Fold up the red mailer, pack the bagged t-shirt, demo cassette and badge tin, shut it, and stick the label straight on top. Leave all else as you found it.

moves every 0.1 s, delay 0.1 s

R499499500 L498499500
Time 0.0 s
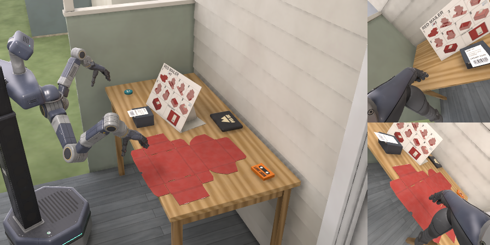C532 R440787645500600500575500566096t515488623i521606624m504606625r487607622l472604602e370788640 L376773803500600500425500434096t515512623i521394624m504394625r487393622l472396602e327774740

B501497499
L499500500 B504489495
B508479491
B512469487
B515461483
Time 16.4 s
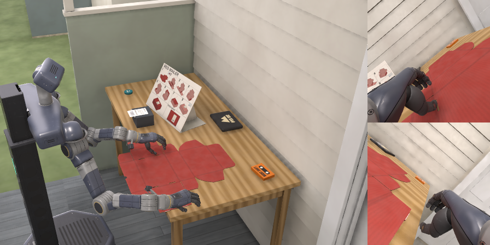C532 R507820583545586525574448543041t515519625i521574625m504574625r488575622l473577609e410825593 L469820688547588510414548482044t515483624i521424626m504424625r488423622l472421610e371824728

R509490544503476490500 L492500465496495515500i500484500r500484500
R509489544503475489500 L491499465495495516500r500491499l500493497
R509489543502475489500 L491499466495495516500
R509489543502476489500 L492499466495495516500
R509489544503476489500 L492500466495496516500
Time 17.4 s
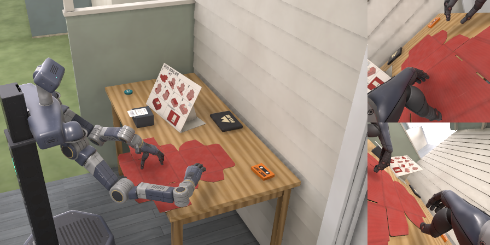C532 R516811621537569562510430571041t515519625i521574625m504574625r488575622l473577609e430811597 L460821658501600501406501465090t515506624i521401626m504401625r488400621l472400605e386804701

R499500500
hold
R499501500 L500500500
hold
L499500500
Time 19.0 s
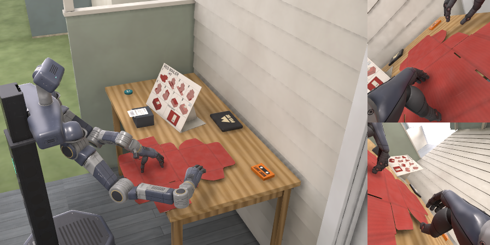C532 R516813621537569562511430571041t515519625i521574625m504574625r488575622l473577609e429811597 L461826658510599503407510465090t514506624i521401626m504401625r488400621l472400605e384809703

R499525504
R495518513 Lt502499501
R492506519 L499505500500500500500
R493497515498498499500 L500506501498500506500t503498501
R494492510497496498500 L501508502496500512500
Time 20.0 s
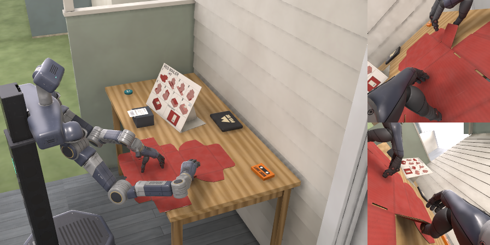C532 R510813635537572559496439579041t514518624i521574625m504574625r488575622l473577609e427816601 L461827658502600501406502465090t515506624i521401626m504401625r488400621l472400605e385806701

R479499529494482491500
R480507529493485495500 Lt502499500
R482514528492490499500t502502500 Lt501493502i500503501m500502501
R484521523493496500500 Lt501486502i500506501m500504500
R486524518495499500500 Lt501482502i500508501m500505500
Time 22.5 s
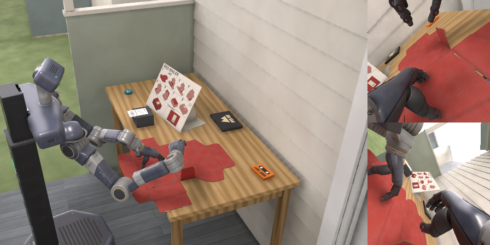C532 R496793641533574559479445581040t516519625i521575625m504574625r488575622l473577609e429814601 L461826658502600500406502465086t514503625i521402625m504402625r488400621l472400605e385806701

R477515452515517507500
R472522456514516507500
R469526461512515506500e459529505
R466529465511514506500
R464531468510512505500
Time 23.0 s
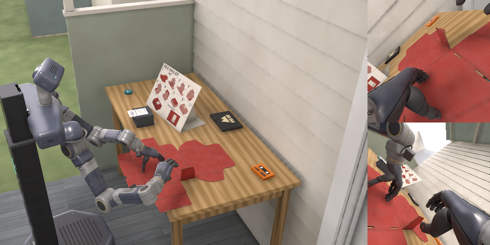C532 R483802615545562564511425565040t516519625i521575625m504574625r488575622l473577609e409830601 L461826658502600500406501465086t514503625i521402625m504402625r488400621l472400605e385806702

R463532472508510504500
R462533474507509504500
R461533476507508504500
R460532479506506503500
R461531482504505502500
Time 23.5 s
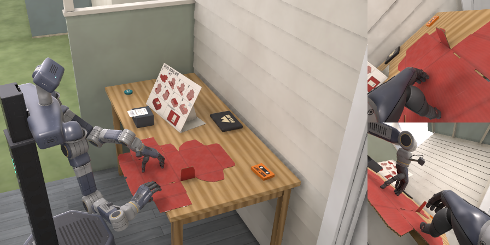C532 R462820599554555564529417547040t516519625i521575625m504574625r488575622l473577609e390840610 L461826658502600500406501465086t515503625i521402625m504402625r488400621l472400605e385806702

R463529484503504502500e483504509
R478520496502502502500e485503507
R498509512501501501500
R511501522
R516497525
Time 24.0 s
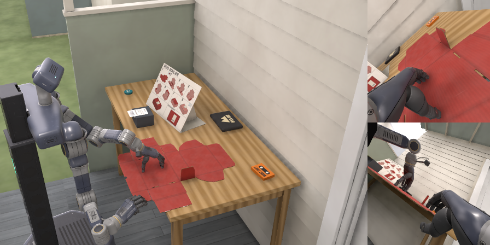C532 R449832595557552563535415539040t516519625i521574625m504574625r488575622l473577609e382842617 L461826658502600500406501465086t514503625i521402625m504402625r488400621l472400605e385806702

R512486519499500501500
R504471511499500501500
R498464508498499502500
R496464510497498502500
R494468517496497503500
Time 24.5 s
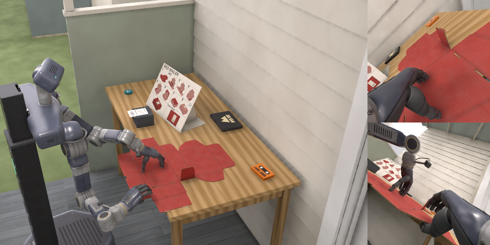C532 R454822604555555562537417541040t515519625i521574625m504574625r488575622l473577609e381843619 L461826658502600500406501465086t514503625i521402625m504402625r488400621l472400605e385806701

R492473523496495504500
R492482525495487504500t500501499
R492491524493479503500
R492496522493476503500e514494477
R492498523493477504500e510493476
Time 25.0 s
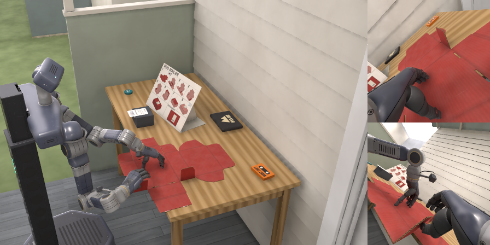C532 R450810616538565565532424557041t514518624i521574625m504574625r488575622l473577609e386841613 L461826658502600500406501465086t514503625i521402625m504402625r488400621l472400605e385806701

R490504526492482504500t502502500e503496486
R489510531491488503500e496500499
R489518530490492503500e491503506
R492526524489495502500e489504508
R495522514491497501500e491503506
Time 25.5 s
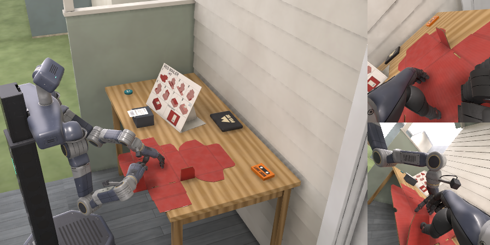C532 R444815631513578561517438576040t515520624i521574625m504574625r488575622l473577609e387840608 L461826658502600500406501465086t514503625i521402625m504402625r488400621l472400605e385806702

R497511505
R498494498t501500501
R498478493
R497470490t501499501e512491477 L498504500
R495468490t500499500e512490475 L498502500
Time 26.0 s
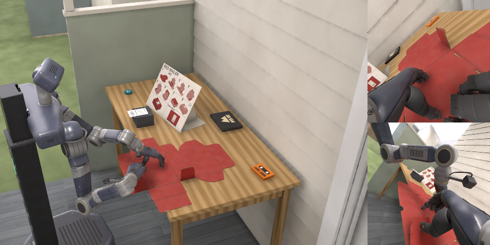C532 R442817633510583555515444581039t516521625i521574625m504574625r488575622l473577609e386840607 L461826658502600500406502465086t514503625i521402625m504402625r488400621l472400605e385806701

R487466490e508490475 L498489500
R477465490e502489474 L498472500
R479475493t499500500e498492481 L498472500t500502500i500499500m500499500
R489489497e499496493 L498487501
L499497501
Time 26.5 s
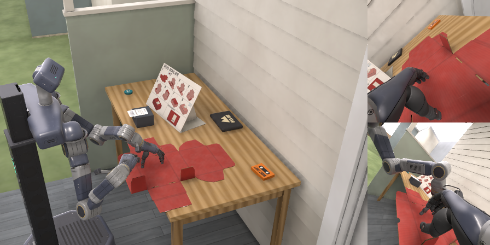C532 R435800627511583555515444581040t516520625i521574625m504574625r488575622l473577609e389834594 L461818658502600500406502465089t514505625i521401625m504401625r488400621l472400605e387802700

hold
hold
hold
hold
R507502510497501501500t500498500i500501500m500502500r500501500l500501500 L481485504501502495500i500503500m500502500r500502500l500501501
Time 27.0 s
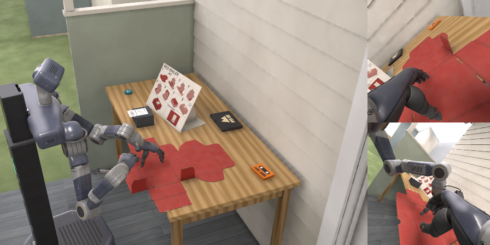C532 R435800627510583555515444581040t515520625i521574625m504574625r488575622l473577609e389834594 L461818658501600501406502465090t514506625i521401625m504401625r488400621l472400605e387802700

R515505519493503502500t500490500i500510500m500510500r500509500l500510500 L463471508501505489500t501492500i500511500m500510500r500511500l500508504e494518519
R518507521491504503500t500482500i500518500m500518500r500516500l500514499 L456470516501506487500t501490500i500513500m500512500r500513500l500509504
R520509519491504503500t500478500i500522500m500522500r500519500l500517496 L455476523502506486500t500491499i500512500m500512500r500512500l500508503
R522510516490504502500r500515500 L456485529503507485500t500492499i500513500m500512500r500512500l501511501
R523511513490505502500r500509500l500508497e511491489 L458494534503508484500t500490499i500512500m500512500r500512500l500513500
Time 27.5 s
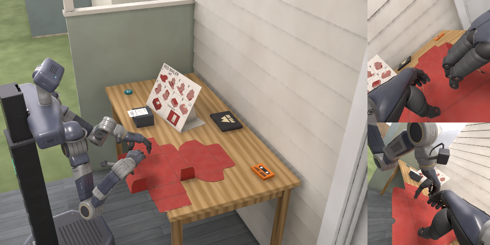C532 R442803634509588546521453586066t515507625i521588626m504588625r488587622l472589609e394832593 L447807663518598501406518472071t515497625i521413625m504411625r488412621l472408608e383812710

R523513511490505503500e509488485 L460504538502508483500t500489500i500505500m500505500r500505500l500510500
R522514509490505503500e511489489 L462511537502508483500t500490500i500503500m500505500r500504500
R516511507492504501500 L472512527502506486500t500496500i500503500m500502500
R510507504495503500500 L482511517502504491500t501483497i500512498m500507499
R508506502496502501500 L487511512502504493500t500498500i500502500m500501500
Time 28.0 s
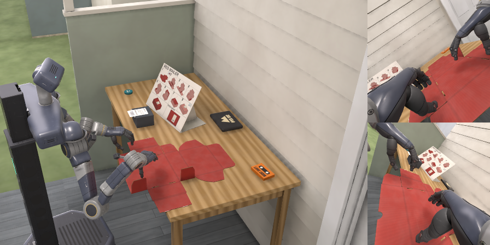C532 R455811640506596527531473591089t515495625i521599625m504599625r487599622l472598605e400827588 L426807683550587500414550487043t515483624i521425625m504424625r488424621l472423609e357833729

R507506503496502501500 L488511512501503493500t501484497i500507499m500505499e445518501
R507505504496502501500 L487511512501503493500t499506501i500494501m500498500e434516489
R507505504496502500500 L488510510500504493500
R505505504497501500500 L490509506500504494500m500497501
R504504504497501501500 L491508505500502494500
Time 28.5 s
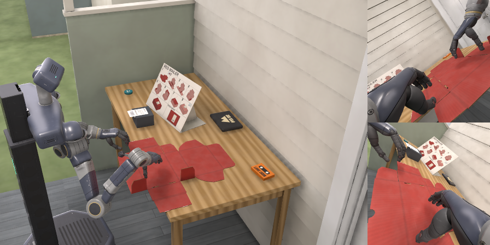C532 R460814641505598519535481592089t515495625i521599625m504599625r487599622l472598605e403826588 L420813689561579497421561494035t515477624i521428625m504426625r488425621l472423609e322843723

R504504504497501501500 L492509505500502493500
R504504504498501500500 L492511505501503494500
R504504505497502500500 L492512505501502494500
R504504505497502501500 L492512505500502494500e469485490
R504504504497501501500 L491511505500503494500
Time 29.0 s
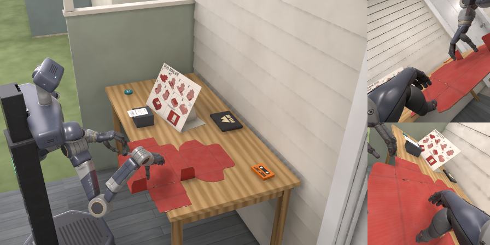C532 R462817643504599513537486592089t515495625i521599625m504599625r487599622l472598605e406825588 L416818692569572495428569499040t515480624i521426625m504425625r488425621l472423609e293836702

R504505506497501501500 L490513505501503492500
R507509512495502501500 L487524502501505489500
R509512516493503501500 L483534501502506485500
R507510514494503501500 L485528502502505487500
L492512502
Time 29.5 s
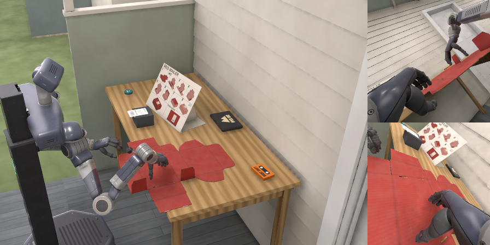C532 R467822648501600505541495591089t515495625i521599625m504599625r487599622l472598605e410823589 L410830693581558490442582506040t515480624i521426625m504425625r488425621l472423609e278828711

R500500501 L498501501500500498500
hold
hold
hold
hold
hold
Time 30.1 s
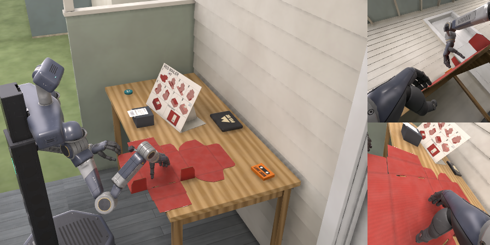C532 R467823649501600502542498591089t515495625i521599625m504599625r487599622l472598605e412823590 L409833693584553489447585507040t515480624i521426625m504425625r488425621l472423609e276827714

R498498500 L499499499
hold
hold
hold
R499505500
R499512500
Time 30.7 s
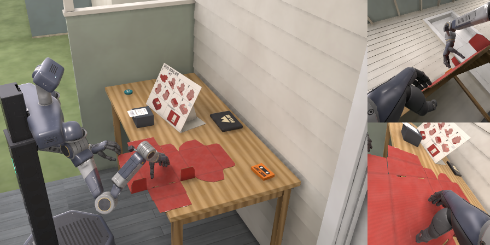C532 R467823649501600502542498591089t515495625i521599625m504599625r487599622l472598605e412823590 L409832693584553489447585507040t515480624i521426625m504425625r488425621l472423609e276827714

R500514501
R500512501 L501500499
R499510499t500501500 L512499497
R499510499500499501500 L524498494
Rt501502500 L530498493
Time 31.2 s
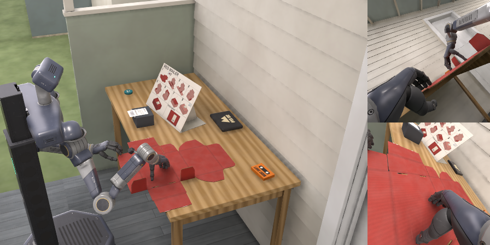C532 R467827650502600501542498591091t514493624i521599625m504600625r487599622l472598605e410824591 L411832693584553489448585507040t515480624i521426625m504425625r488425621l472423609e279829713

L529495493
L518482495500500501500
Rt501503501 L507468496500500503500
Rt501504501 L504463492500501504500
Rm500500502 L505465488501502504500
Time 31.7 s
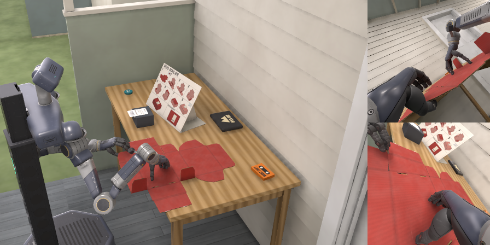C532 R467827650501600501542498591092t515493624i521599625m504600624r487599622l472598605e410824591 L422823689582556489445583507040t514481624i521426625m504425625r488425621l472423609e291836709

Rt501504501 L508469482501504505500
Rt501505501m501499502 L511475478501507506500t501499501
L511486479502514507500
L509494480502520507500
R499510499 L509497478502523507500t502497500
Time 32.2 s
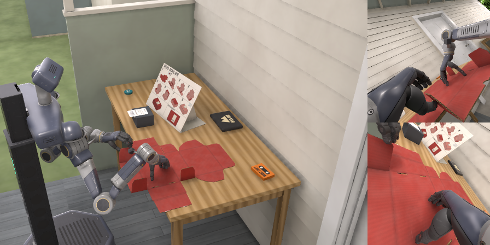C532 R467827650501600502542498591091t515493624i521599625m504600625r487599622l472598605e410824591 L427810678573565478438576520042t514482625i521426625m504425625r488425621l472423609e312842715

L510499477503523507500
Rt501506502 L511504474504519508500
L513511470504512509500t502497499
L512520472505507510500
Rt500506501m500499501 L510526477507505510500e528491509
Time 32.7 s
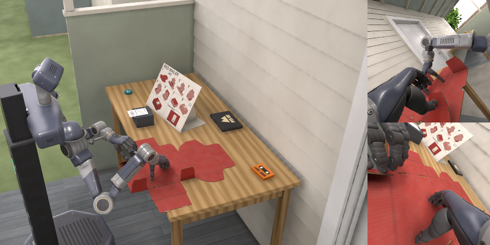C532 R468827650502600502542498591091t515494625i521599625m504600625r487599622l472598605e410824591 L432814664551577462438564546039t515480624i521426625m504425625r488425621l472423609e339840730

L506521487505503506500t501500500
Rm500498501 L502510496
L497493501t500502500
Rt500506501 L494478504500500500500t500502500
L492469505t499502500
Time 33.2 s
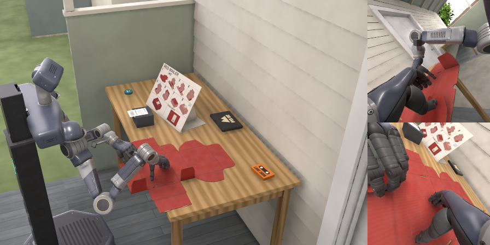C532 R467827650501600502542498591091t515494624i521599625m504600625r487599622l472598605e410824591 L432818660544583465435556552038t516479624i521426625m504425625r488425621l472423609e346837732

L490468505t499502500
Rt500507501 L483467499
L476466493
L482476493
Rm500497501 L493491497
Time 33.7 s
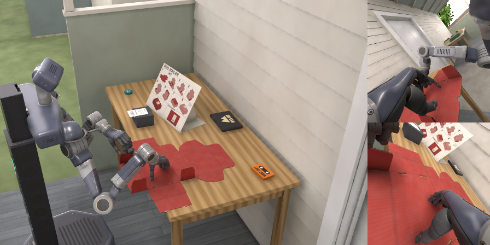C532 R467827650501600502542498591091t515493624i521599625m504600625r487599622l472598605e410824591 L423801659544583465435556552041t515481624i521426625m504425625r488425621l472423609e356833733

hold
hold
Rt500508502
hold
L501501500
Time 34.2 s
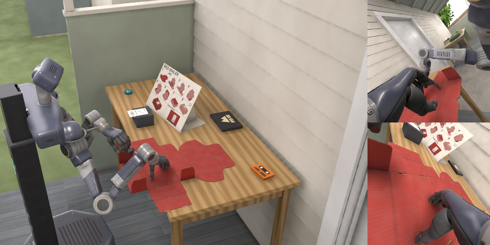C532 R467827650501600502542498591091t515493624i521599625m504600625r487599622l472598605e410824591 L423800659544583465435556552041t515481624i521426625m504425625r488425621l472423609e358832733

Rm500496501 L502501500
hold
Rt500508501
hold
Rt500509501
L499505495499498498500
L496515483496492492500
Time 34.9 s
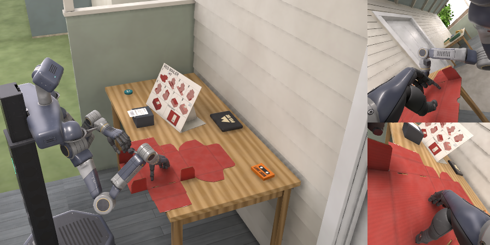C532 R467827650501600502542498591091t515493624i521599625m504600625r487599622l472598605e410824591 L423800659544583465435556552041t515481624i521426625m504425625r488425621l472423609e358832733

L493523474493488487500
Rt500510502m500496501 L492525476493489486500
Rm500495501 L493527481494490487500t500499500
L495528484495490489500
Rt500510502 L496526489496491490500
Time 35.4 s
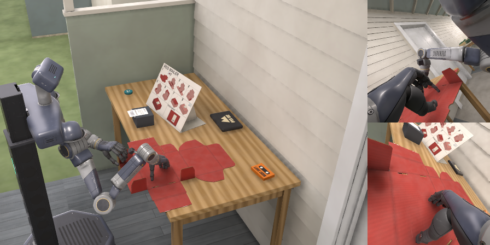C532 R467827650501600501542498591091t515494624i521599625m504600625r487599622l472598605e410824591 L421811649566568467441573533041t515481624i521426625m504425625r488425621l472423609e332842723

L498523496496492491500
Rm501494501 L499523499496493491500
L499523499496493492500
L502522502496493492500
L508520508496493491500
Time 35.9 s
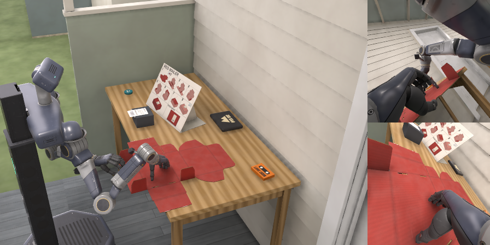C532 R467827650501600501542498591091t515494624i521599625m504600625r487599622l472598605e410824591 L420824646580553473450585519040t515480624i521426625m504425625r488425621l472423609e316843721

L515515512497494493500
Rm501493501 L523506512498497496500
Rt500510502 L523494509500499500500
L514481505501500505500
L508472503502500508500
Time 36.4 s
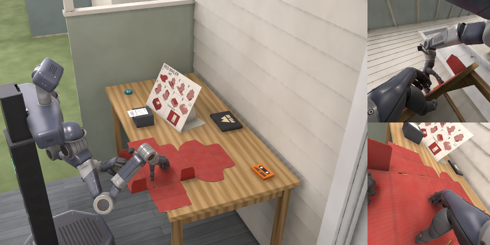C532 R467827650501600501542498591091t515494624i521599625m504600625r487599622l472598605e410824591 L428830651587544478457590511040t515480624i521426625m504425625r488425621l472423609e319843721

Rt500511501 L508470502502500509500
L512472502503500511500
L516475503504500513500t499496500
Rm500492501 L520478505504500515500t498494500e558487505
Rt500511502 L525481507504500516500t498491500
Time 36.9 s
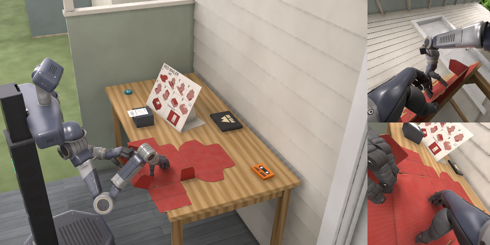C532 R467827650501600501542498591091t515494624i521599625m504600625r487599622l472598605e410824591 L433816652578559480443581514046t516487624i521426625m504425625r488425621l472423609e337841722

L529486508504500515500t498489500
L530492509504500514500t497488499
Rm501491502 L525496509503500511500t498487499
Rt500512502 L515498505
L500498500t498488498
